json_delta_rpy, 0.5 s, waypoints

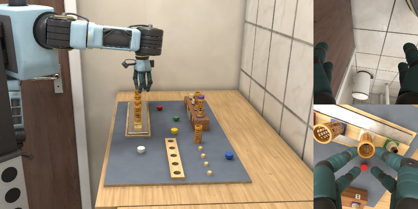R 499 -153 1024, 0 1 -100, 42 91 1, 21, tips 19 -18 132, 19 20 131, -19 16 130, -19 -17 130. L 73 338 585, -11 29 -95, -68 -72 -14, 112, tips 19 66 131, 19 -66 131, -19 -66 131, -19 66 131. Base. Camera -516 -1171 1463, 69 64 -34, 68 -74 0

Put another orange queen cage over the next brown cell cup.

{"right": {"position": {"x": -0.1, "y": 0.1, "z": -2.5}, "grip": 0.20, "thumb": {"thumb_x": 0.0, "thumb_y": -1.0, "thumb_z": 0.0}, "index": {"index_x": 0.0, "index_y": 1.0, "index_z": 0.0}, "middle": {"middle_x": 0.0, "middle_y": 1.3, "middle_z": 0.0}, "ring": {"ring_x": 0.0, "ring_y": -0.6, "ring_z": 0.0}}, "left": {"position": {"x": -0.1, "y": -0.1, "z": 0.1}}}
